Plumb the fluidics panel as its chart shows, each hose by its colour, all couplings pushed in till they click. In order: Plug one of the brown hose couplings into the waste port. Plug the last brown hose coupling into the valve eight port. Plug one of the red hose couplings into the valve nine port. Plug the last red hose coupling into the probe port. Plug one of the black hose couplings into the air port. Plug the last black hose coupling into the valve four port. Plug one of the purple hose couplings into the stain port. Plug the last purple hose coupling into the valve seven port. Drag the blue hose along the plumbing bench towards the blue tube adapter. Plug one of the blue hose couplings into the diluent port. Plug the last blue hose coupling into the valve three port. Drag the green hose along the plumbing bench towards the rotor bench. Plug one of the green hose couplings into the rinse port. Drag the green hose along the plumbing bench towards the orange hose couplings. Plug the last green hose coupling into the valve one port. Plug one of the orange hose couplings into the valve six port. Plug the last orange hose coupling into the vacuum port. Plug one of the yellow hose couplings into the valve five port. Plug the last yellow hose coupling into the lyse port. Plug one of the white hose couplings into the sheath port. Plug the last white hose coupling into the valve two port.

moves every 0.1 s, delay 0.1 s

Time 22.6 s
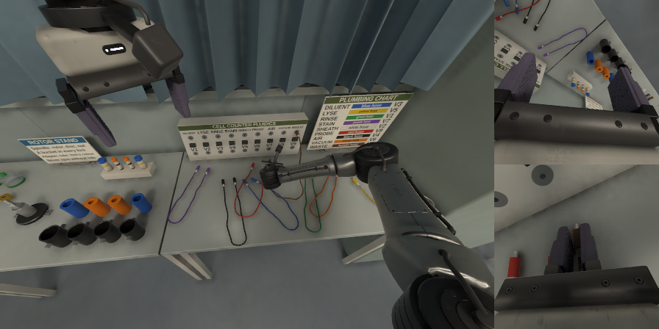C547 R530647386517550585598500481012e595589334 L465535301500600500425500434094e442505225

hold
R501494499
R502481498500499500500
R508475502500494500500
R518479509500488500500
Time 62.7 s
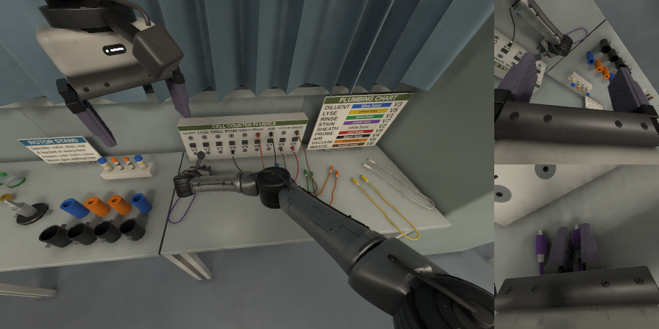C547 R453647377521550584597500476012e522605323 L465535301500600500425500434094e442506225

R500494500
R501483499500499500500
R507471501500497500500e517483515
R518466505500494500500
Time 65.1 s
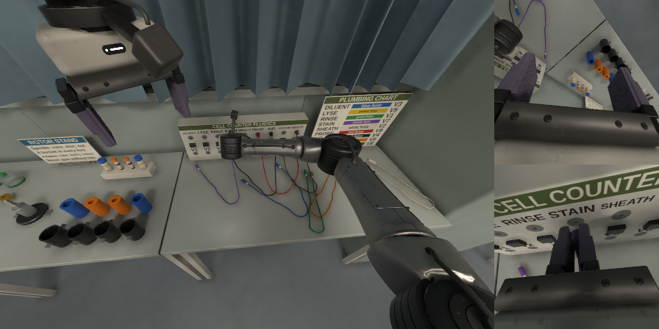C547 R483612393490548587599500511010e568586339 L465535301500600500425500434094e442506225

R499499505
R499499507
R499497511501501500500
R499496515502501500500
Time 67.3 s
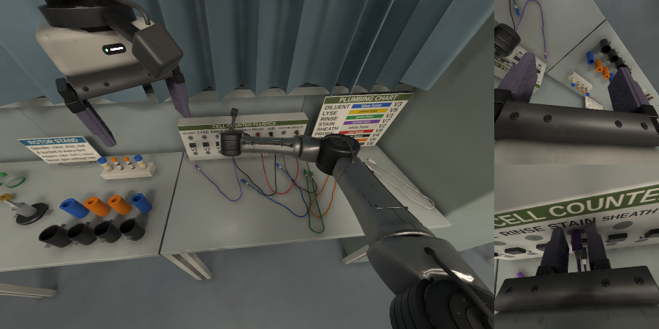C547 R483612396491549587599500511026e567586339 L465535301500600500425500434094e442506225

R500493490
R501487480
R496488472500497500500
R488494469500492500500
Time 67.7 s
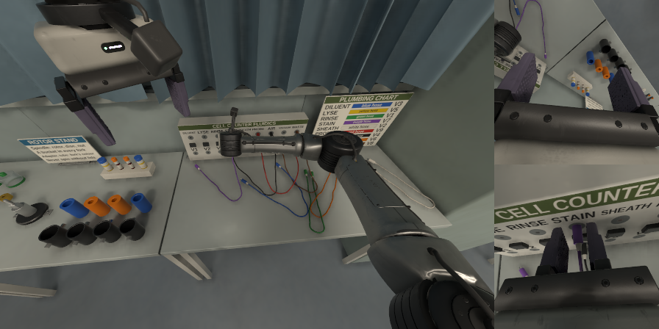C547 R483608390490548587599500511026e568583339 L465534301500600500425500434094e442505225

R478508475500488500500
R471520484499484499500
R468527487499482499500
R468527488500482500500
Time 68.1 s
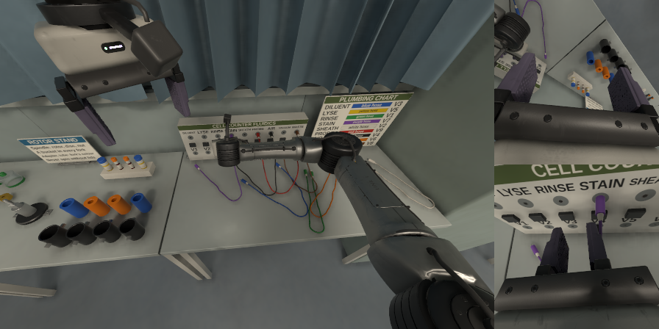C547 R473613381474549583595499530026e566586339 L465534301500600500425500434094e442505225

R468527487500482500500
R468526487499482500500
R468526487499482500500
R470525487500483500500
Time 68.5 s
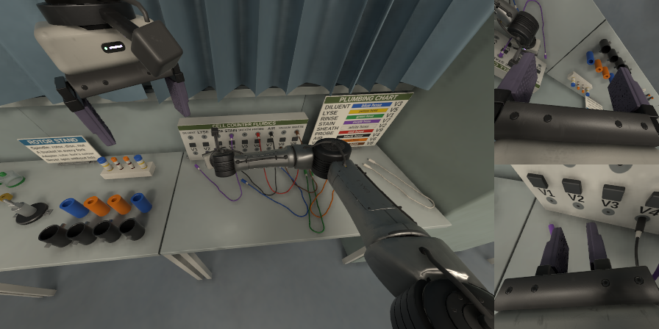C547 R459624375453550573584499554026e561591338 L465534301500600500425500434094e442505225

R476521490500487500500
R483514493500490500500
R491507497
hold
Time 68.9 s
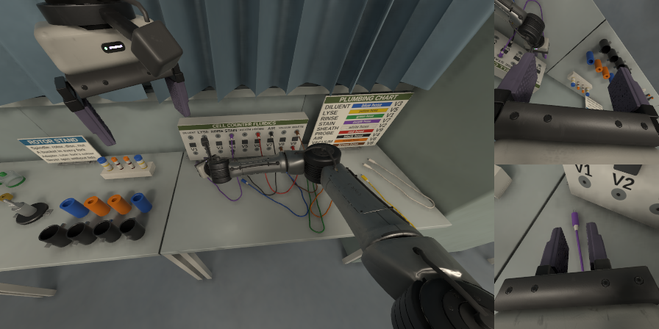C547 R450632371441550563573499569026e557594337 L465534301500600500425500434094e442505225

hold
hold
R494506506
R488513513
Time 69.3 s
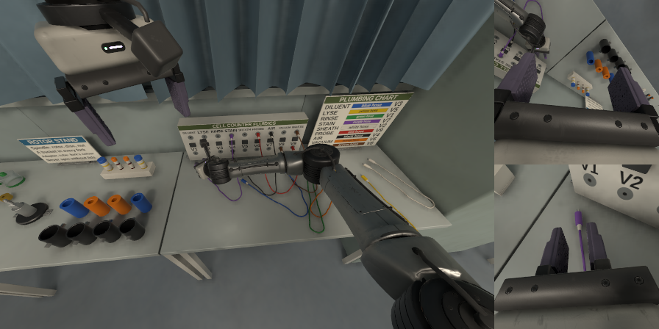C547 R449633372441550563573499569026e556594337 L465534301500600500425500434094e442505225

R482518518499501500500
R481520519
R485519516500501500500
R490517511500501500500
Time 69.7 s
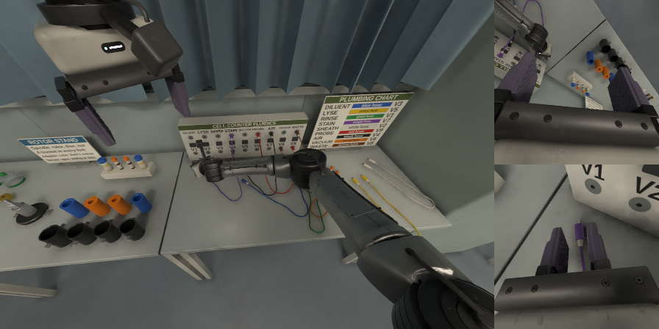C547 R441641379442550564574500568026e546598334 L465534301500600500425500434094e442505225

R494515507
R496513505
R498508503
hold
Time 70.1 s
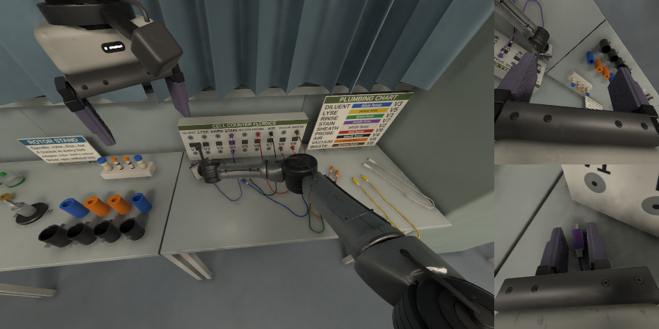C547 R439647382442550564574500567026e542601333 L465534301500600500425500434094e442505225

hold
R500501500500500500474
hold
hold
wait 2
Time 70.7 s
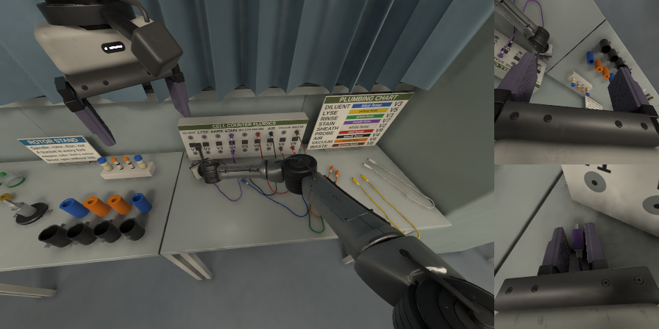C547 R439647382442550564574500567014e542601333 L465534301500600500425500434094e442505225

hold
R500499500
R502487499
R506472499500501500500
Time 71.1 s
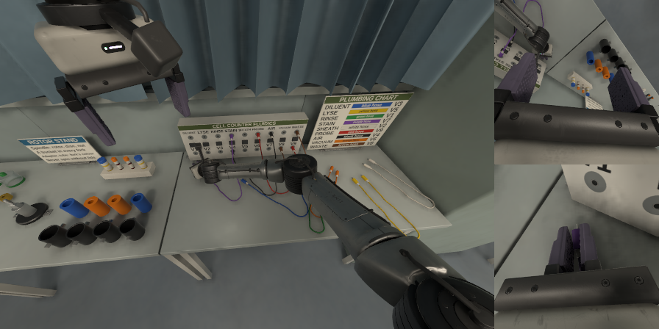C547 R440645381442550564574500567012e543600333 L465534301500600500425500434094e442505225

R516460501500503500500
R526455502500505500500
R533453502500507500500
R535454502500507500500e533474508
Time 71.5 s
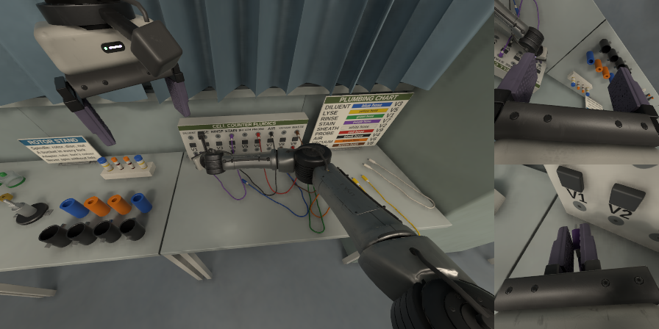C547 R449627382446550568578500562012e554590338 L465534301500600500425500434094e442505225

R536455503500507500500e533475506
R539457505500508500500e534477504
R545467505500508500500e537481502
R552476505500508500500e543487499
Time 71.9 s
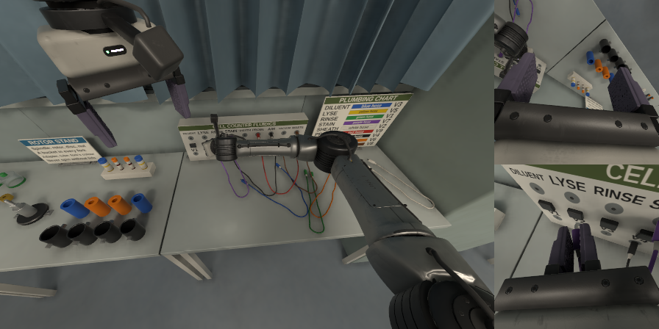C547 R466610384454550573585500553012e569581340 L465535301500600500425500434094e442506225

R557488506500508500500e545493496
R558496507500508500500
R558500507500508500500
R558500506500508500500
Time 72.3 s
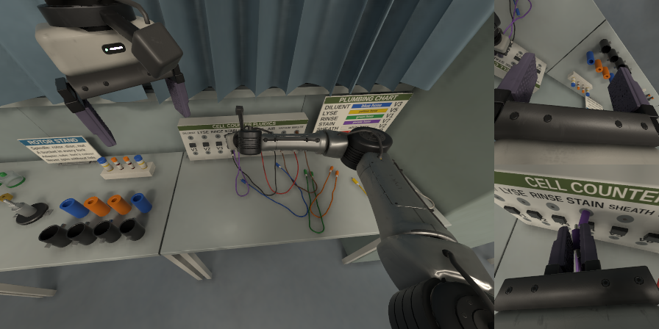C547 R491606387463550578590500543012e589579337 L465535301500600500425500434094e442506225

R558500506500507500500
R559500506500507500500
R559500506499508500500
R558502506499508500500
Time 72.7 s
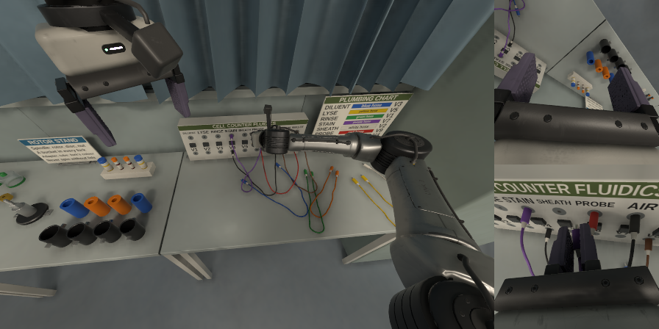C547 R516606389471550582594501533012e608577330 L465535301500600500425500434094e442506225

R555509506500508499500
R550519505500508499500
R534535504500509500500
R516548502500509500500
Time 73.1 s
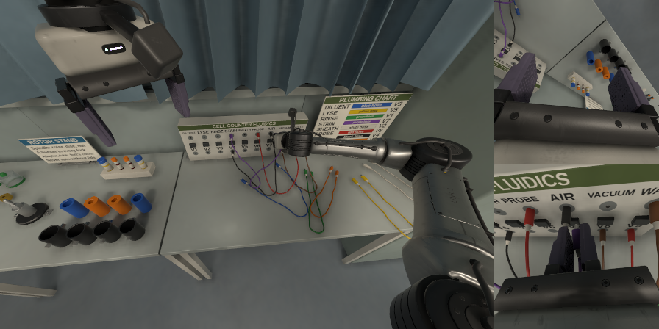C547 R536614392482550584598500521012e619577323 L465535301500600500425500434094e442505225

R502555500500508500500
R495551499500506500500e481514511
R485536498500504500500
R475517500500502500500
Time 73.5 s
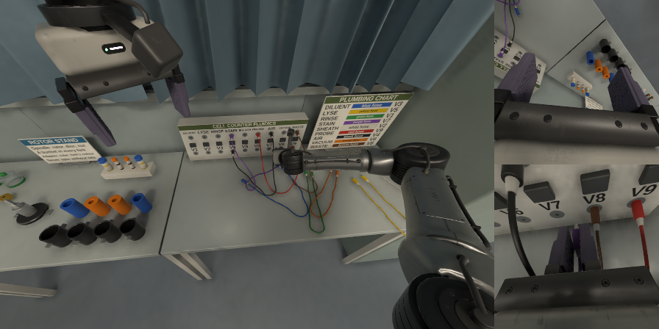C547 R535635391490550586599500512012e612583327 L465535301500600500425500434094e442505225

R477506508500501500500
R486502515
R495500512
hold
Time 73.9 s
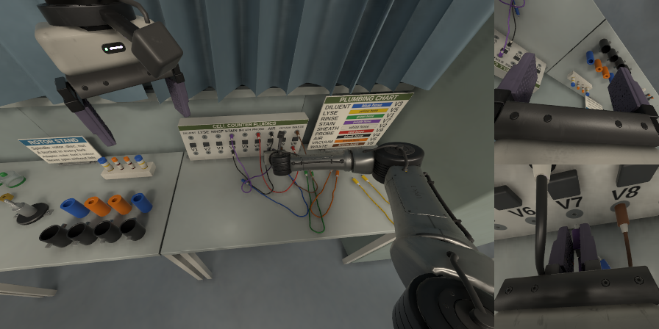C547 R528636395490550586599500511012e605586330 L465534301500600500425500434094e442505225

hold
hold
hold
R499499503
R499498506500501499500
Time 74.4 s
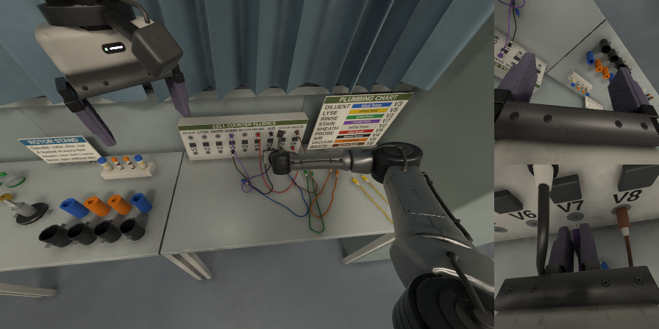C547 R528636396490550586599500511012e605586331 L465535301500600500425500434094e442506225

hold
hold
hold
R501501502
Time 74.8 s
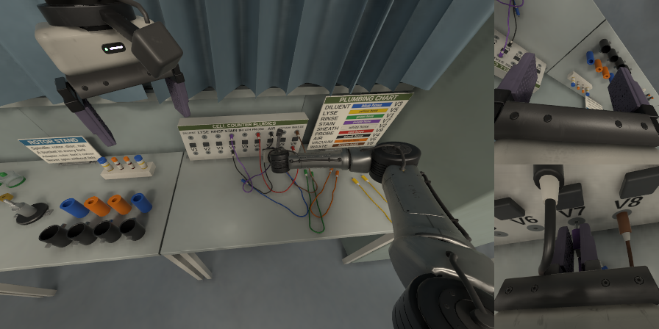C547 R527636397491550586599499510012e604586331 L465535301500600500425500434094e442506225

R501501504
R500500506
R499499508
R499498512501500500500
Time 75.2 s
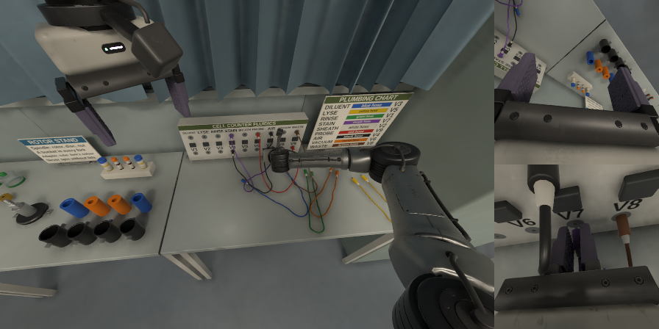C547 R527636398491550586599500510012e603586331 L465535301500600500425500434094e442505225

R499496516502500500500
R499494522503500501500
R498493527
R499492526
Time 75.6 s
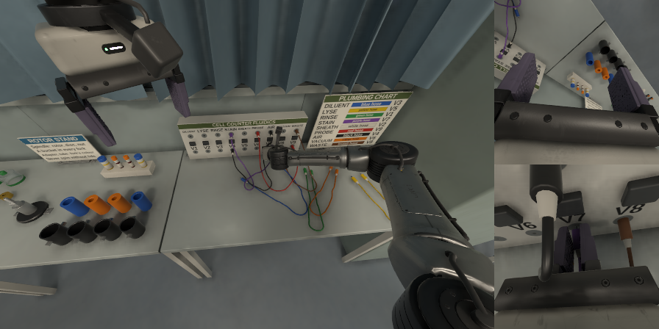C548 R527636401491551586599500511012e602586333 L465535301500600499425500434094e442505226

R499492523
R500495513503501500500
R501497505502501500500
R501498503
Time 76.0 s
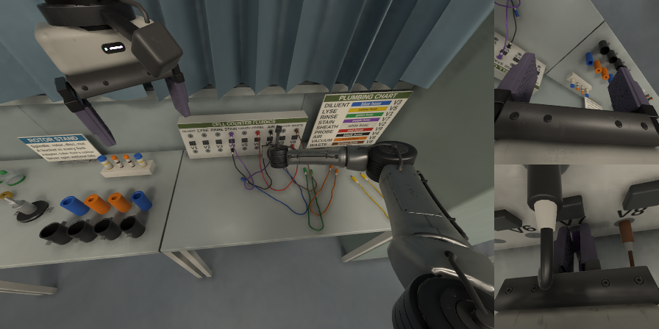C548 R527636401492552585599499510012e603586332 L465535301500600500425500434094e442505226

hold
R500498502501500500500
hold
hold
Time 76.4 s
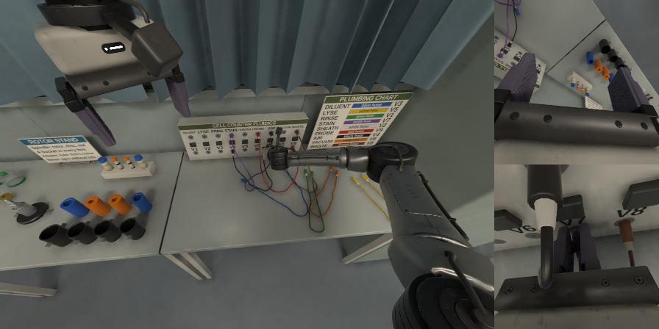C547 R527636400491551586599500510012e603586332 L465535301500600500425500434094e442505225

R501498502501500500510
R501498502501500500508
hold
hold
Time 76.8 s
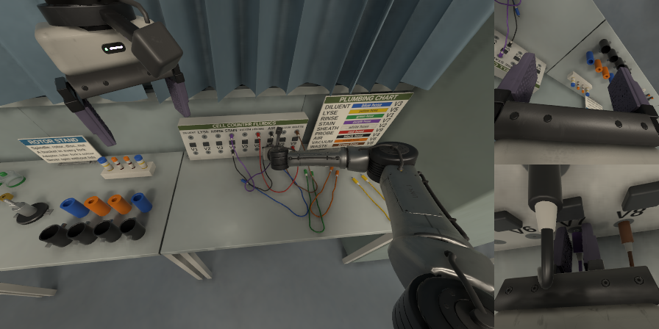C547 R527636401491550586599500510022e603586331 L465535301500600500425500434094e442506225

hold
R500502495502500500500
R500503490503500501500
R500504488503500501500
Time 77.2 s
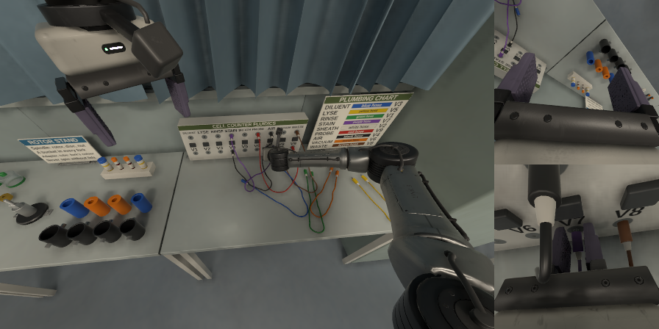C547 R528636399491548587599500510020e604587331 L465535301500600500425500434094e442506225

R500503489503500500500
R500502494502500500500
R500501498
R500500500
